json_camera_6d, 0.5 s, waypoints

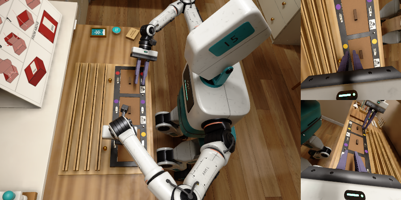R -55 -91 1126, -16 98 7, -94 -13 -32, 26. L -137 168 981, -14 30 94, 99 6 13, 16. Base. Camera 1018, 10 -48 -87
{"right": {"position": [-0.055, -0.091, 1.126], "rotation": [0.303, 0.120, -0.945, -0.939, -0.130, -0.318], "gripper": 0.026}, "left": {"position": [-0.137, 0.168, 0.981], "rotation": [0.020, -0.952, 0.305, 0.990, 0.062, 0.128], "gripper": 0.016}, "base": [0.000, 0.000, 0.000]}

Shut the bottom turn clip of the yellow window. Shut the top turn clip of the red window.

{"right": {"position": [-0.050, -0.105, 1.133], "rotation": [0.205, 0.439, -0.875, -0.963, -0.067, -0.259], "gripper": 0.026}, "left": {"position": [-0.158, 0.176, 0.982], "rotation": [-0.027, -0.878, 0.478, 0.994, 0.025, 0.103], "gripper": 0.016}, "base": [0.000, 0.000, 0.000]}
